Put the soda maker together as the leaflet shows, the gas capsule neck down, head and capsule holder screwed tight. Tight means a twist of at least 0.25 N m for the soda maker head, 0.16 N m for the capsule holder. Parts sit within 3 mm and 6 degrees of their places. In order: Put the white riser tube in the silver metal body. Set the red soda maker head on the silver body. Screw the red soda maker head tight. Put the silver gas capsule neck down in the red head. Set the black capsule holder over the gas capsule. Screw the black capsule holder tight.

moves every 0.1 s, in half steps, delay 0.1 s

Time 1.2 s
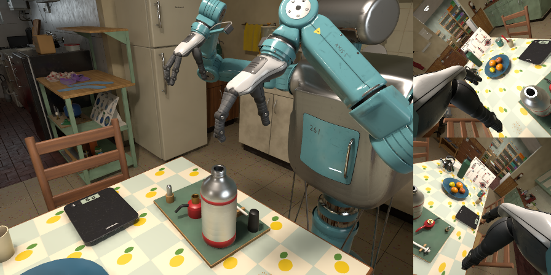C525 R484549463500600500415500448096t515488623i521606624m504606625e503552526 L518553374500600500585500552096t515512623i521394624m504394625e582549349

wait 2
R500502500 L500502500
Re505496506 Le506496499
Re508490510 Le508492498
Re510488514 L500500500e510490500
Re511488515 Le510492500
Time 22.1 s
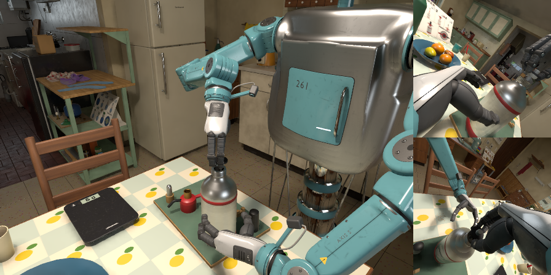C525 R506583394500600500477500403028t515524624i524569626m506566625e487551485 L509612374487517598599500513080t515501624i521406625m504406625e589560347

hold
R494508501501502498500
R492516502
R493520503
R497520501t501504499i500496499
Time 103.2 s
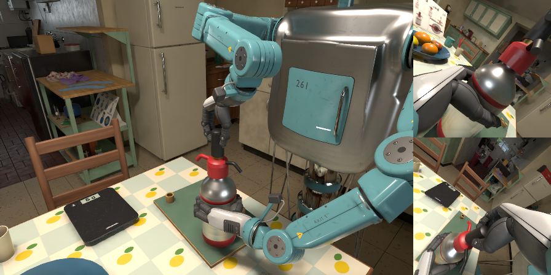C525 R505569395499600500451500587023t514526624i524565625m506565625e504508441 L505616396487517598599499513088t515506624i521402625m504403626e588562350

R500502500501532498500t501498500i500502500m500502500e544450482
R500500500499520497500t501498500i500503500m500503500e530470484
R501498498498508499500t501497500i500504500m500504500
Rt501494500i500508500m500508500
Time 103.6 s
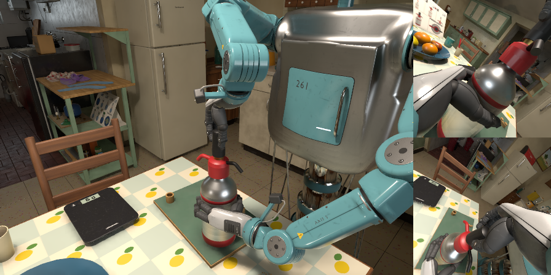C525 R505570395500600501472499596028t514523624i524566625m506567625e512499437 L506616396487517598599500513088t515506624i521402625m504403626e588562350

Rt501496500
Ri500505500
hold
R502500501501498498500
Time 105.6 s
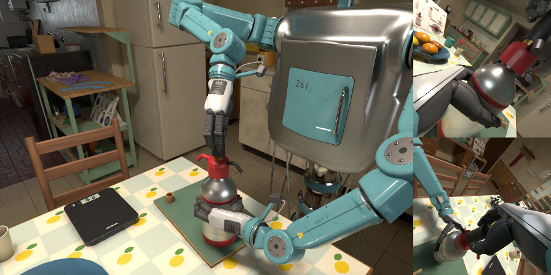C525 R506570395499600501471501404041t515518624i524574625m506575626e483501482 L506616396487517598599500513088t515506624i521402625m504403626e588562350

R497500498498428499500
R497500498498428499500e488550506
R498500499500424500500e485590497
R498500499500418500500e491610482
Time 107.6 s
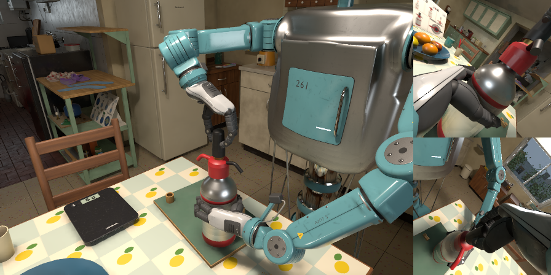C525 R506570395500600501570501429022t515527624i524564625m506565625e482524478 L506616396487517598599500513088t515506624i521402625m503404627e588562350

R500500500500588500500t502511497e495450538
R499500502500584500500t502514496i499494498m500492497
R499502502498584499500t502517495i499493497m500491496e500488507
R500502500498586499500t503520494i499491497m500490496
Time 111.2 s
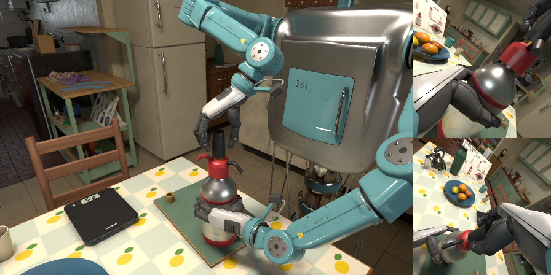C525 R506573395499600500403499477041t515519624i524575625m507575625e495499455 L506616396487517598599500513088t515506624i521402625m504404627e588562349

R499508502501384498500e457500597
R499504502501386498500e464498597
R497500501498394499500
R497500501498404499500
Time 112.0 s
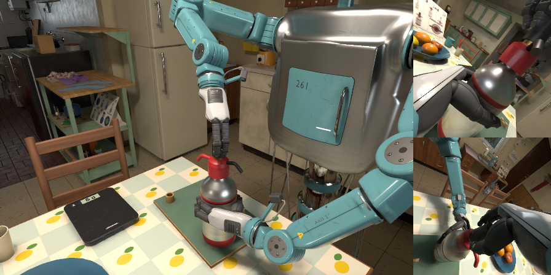C525 R506574395499600501508501400041t515519624i524575625m507575625e484498482 L506616396487517598599500513088t515506624i521402625m504404627e588562349

R497500498500434500500e480586508
R498502499500426500500e483606496
R500502500500422500500t500502500i500499500m500498500e494606481
R500502500500410500500t500508500i500493500m500493500
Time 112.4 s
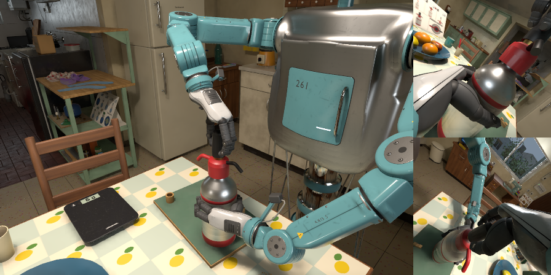C525 R506574395500600500555500416041t515519624i524575625m507575625e481513484 L506616396487517598599500513088t515506624i521402625m504404627e588562349

R499502502502396501500t500512500i500488500m500488500
R500498500500404500500t500511500i500489500
R501500498500426500500t500507498i499498499m500497498
R500500500499456502500t501522493i498492497m499492495
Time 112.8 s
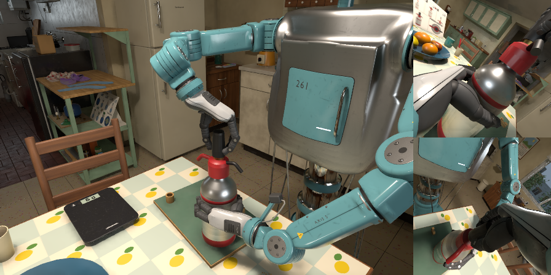C525 R506574395501600500596499474027t516525625i524567626m507567626e485525468 L506616396487517598599500513088t515506624i521402625m504404627e588562349

R500500500501482503500t503535485i498486494m499485492
Rt503536484i498483494m499483492
Rt503537484i498481494m500482493
hold
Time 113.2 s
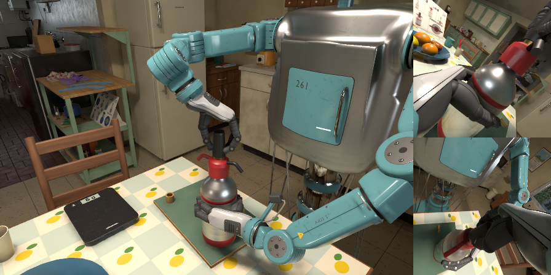C525 R506574395500600500598500481024t516528624i524567625m506567624e486525466 L506616396487517598599500513088t515506624i522402625m504404627e588562349

R501500498500510500500
R500500500500532500500m499482492
R500500500500558500500e480492557
R499502502499586502500
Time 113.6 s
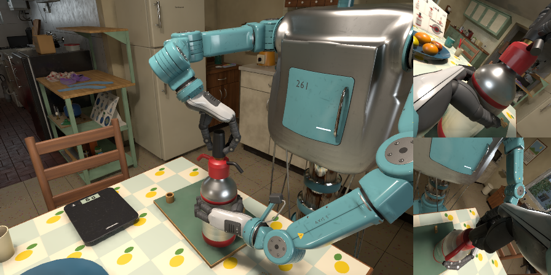C525 R506574395499600500594501466023t513528624i525566625m507567625e485525468 L506616396487517598599500513088t515506624i522402625m504404627e588562349

R500500500499602502500t507536484i496484494e479466580
R502500501498596499500e486454566
R502500501497584498500
R500500500498578499500
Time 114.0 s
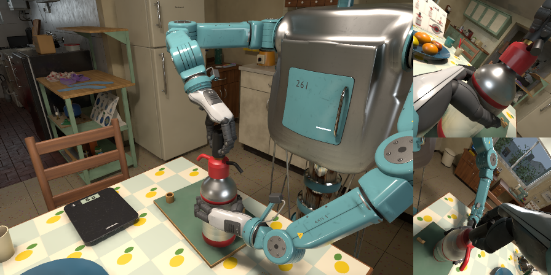C525 R506574395499600500552501415023t514528624i524566625m507567625e481519483 L506616396487517598599500513088t515506624i521402625m504404627e588562350

R502500501499576497500
R503502499499574497500e499500504
R503502499501576498500t507537483i497482494e498528492
R500500500500586500500
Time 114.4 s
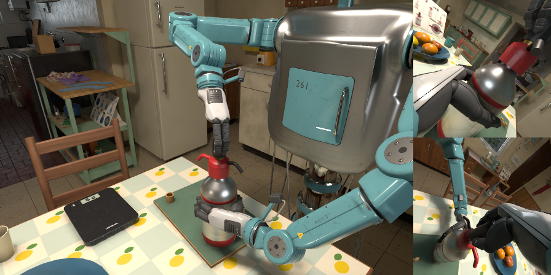C525 R506575395499600500501500400023t514528624i524566625m507567625e480513487 L506616396487517598599500513088t515506624i522402625m504404627e588562349

R501500498500596500500
R502500497500604500500
R501502498500614500500
R501502498500620500500e536508396 Lt502466501
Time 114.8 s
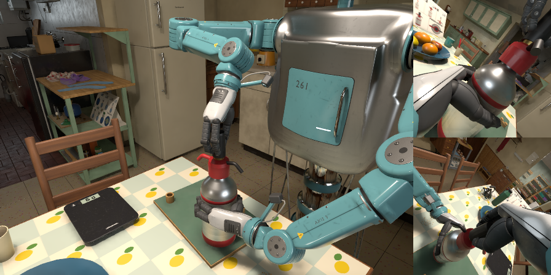C525 R506575395500600500436500423023t514528624i524566625m507567625e482517478 L506616396487517598599500513088t515506624i522402625m504404627e588562349

R502502497500622500500e546490391
R504502498502620501500t508536484e556466395
R503502499503620499500e566444402
R501502498503622499500e569446414
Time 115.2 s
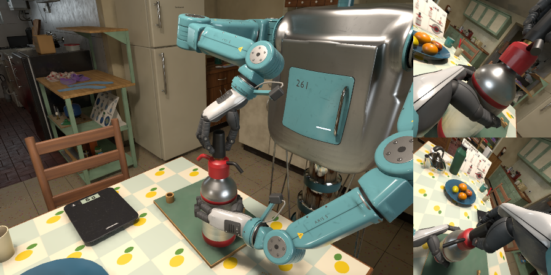C525 R506575395500600499400500499023t515528624i524566625m507567625e490514457 L506616396487517598599500513088t515506624i521402625m504404627e588562350

R501500498502622501500
R501500498500610500500e536538452
R503500499501586498500
R502500501501556498500
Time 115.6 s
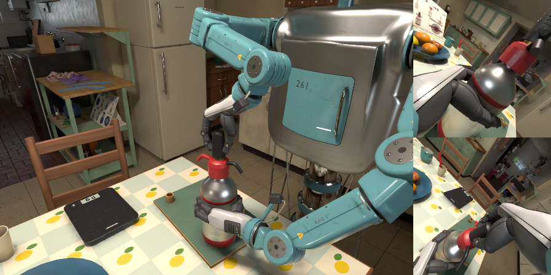C525 R506575394499600499431500572023t512528624i524566625m507567625e501511443 L506616396487517598599500513088t515506624i521402625m504404627e588562350

R503500499501526498500e511504488
Rt513535484i497483494m498480492
hold
hold
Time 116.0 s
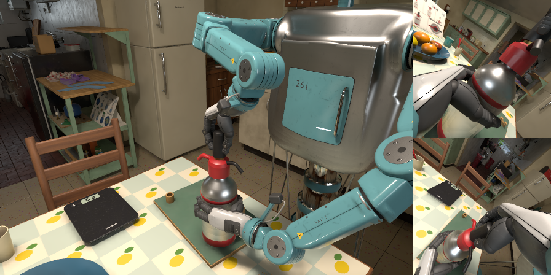C525 R506575395499600500444500583023t510529623i524566625m507568625e503514441 L506616396488517598599500512088t515506624i522402625m504404627e588562350

Rt511527490i498487496m499485494 Lt501475502i499520502m500511499
Rt504509498i499496499m500495499 Lt500492501i500507501m500504500
Rt500499500i500501500m501500500 Lt500501500i500499500m500499500
Rt500499500m501501500 Lt500501500m500499500
Rt500498500i499502500m500502500 Lt500502500i500499501m500498500
Rt500498500i499502500m500502500 Lt500501500i500499501m500498500
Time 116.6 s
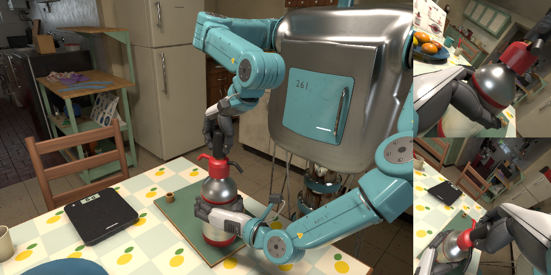C525 R506574394499600500444500583027t510527624i525568625m507570626e504514441 L506616396488517598599500513093t515509623i522399625m504402627e588562350

Rt501493500i499505500m500505500 Lt500504500i500497500m500494500
Rt503488500i500512499m500511499 Lt501508497i500492497m500488496
Rt504488500i500515499m500512499 Lt501510496i499490495m500488495
Rt503492501i500509500m500506500 Lt501507496i499491495m500492496
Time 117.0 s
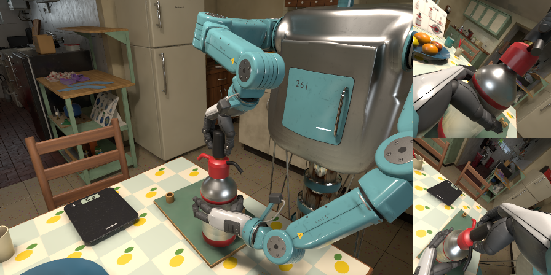C525 R506575394500600500445500583038t511521624i524574625m507575626e504514441 L505616396487518598599500513096t515515622i522393624m504396626e588562349

Ri500501500 Lt500501499i499494495
Rt501499501i500497501m500498501 Li500495495
R500498500t501498500i500500501m500501500 L499500497t500501499i500494495m500496498
R500484500 L501498488t498505496m500493495
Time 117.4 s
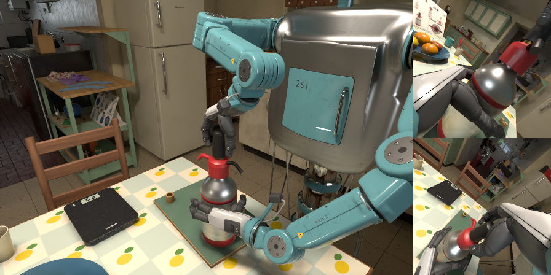C525 R506575394500600500445500583053t514513625i524581625m507581626e504514441 L506616396487518598599500513096t516520619i521385619m504388622e588562349

R500466500i500501500e503468502 L504496476i500497498
R500442500e509444501 L505492457t498504498
R501426503500498500500e511432505 L507490444t501502499
R495426514500486500500e499436519 L509490438i500500501
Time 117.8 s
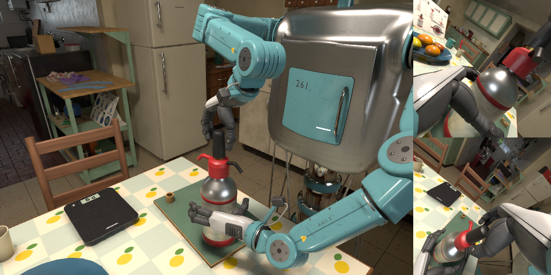C525 R506568394499600500445500583056t515511624i524582626m507583625e504508441 L506615391487518598599500513096t514525616i521381616m504381618e588561348

R486438527500472500500e487434540 L507490437
R476462545500456500500e481424560 L506490439
R471482555502444501500e483416573 L507490441i500501500
R471490563503440499500e479428583 L508490454
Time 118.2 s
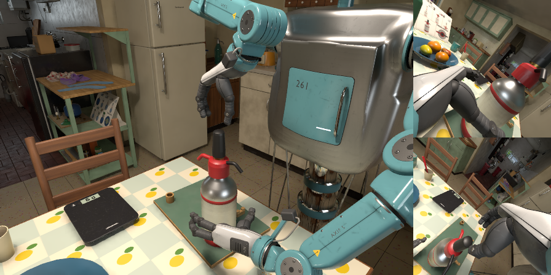C525 R504555400499600499430500571056t515511624i524582626m507583625e502493449 L508613378487518598599500513096t515525616i521381616m504381617e589559346

R470492564501440498500e468454592 L504494469
R469492562501440498500e462476597 L501498484
R472494558500442500500e464490597
R479494544502456501500e475494578
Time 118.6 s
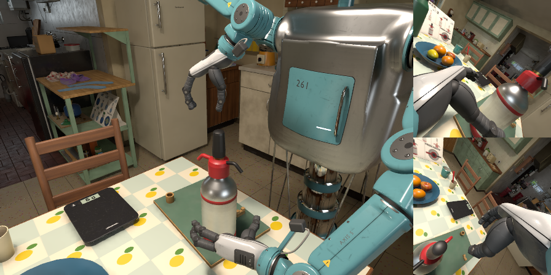C525 R497553413500600500406500534056t515511624i524582626m507583625e496482468 L509611371487518598599500513096t515525616i521381616m504381617e588559347

R488496528502472501500e486498551
R495498511e493500524
R498500503500496500500e497502508
Re499500502
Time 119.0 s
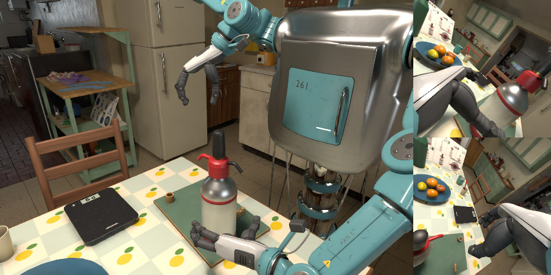C525 R494553420499600500401499511056t515511624i524582626m507583625e492481480 L509611371487518598599500513096t515525616i521381616m504381617e588559347

hold
hold
hold
hold
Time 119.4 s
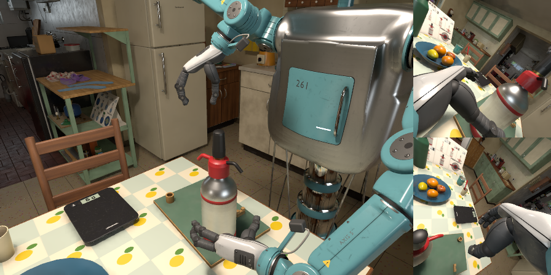C525 R494553420499600500401499510056t515511624i524582626m507583625e492481480 L509611371487518598599500513096t515525616i521381616m504381617e588559347

hold
hold
hold
hold
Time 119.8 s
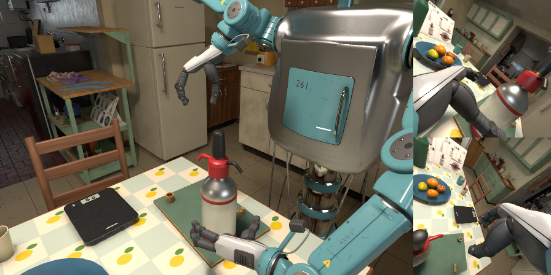C525 R494553420499600500401499511056t515511624i524582626m507583625e492481480 L509611371487518598599500513096t515525616i521381616m504381617e588559347

hold
hold
hold
hold
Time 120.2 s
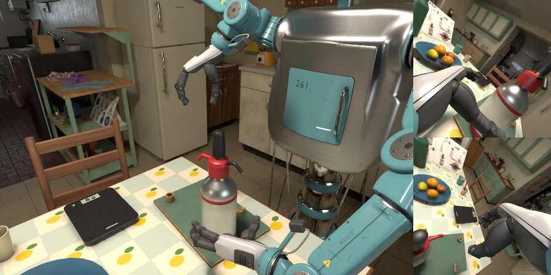C525 R494553420499600500401499511056t515511624i524582626m507583625e492481480 L509611371487518598599500513096t515525616i521381616m504381617e588559347

done
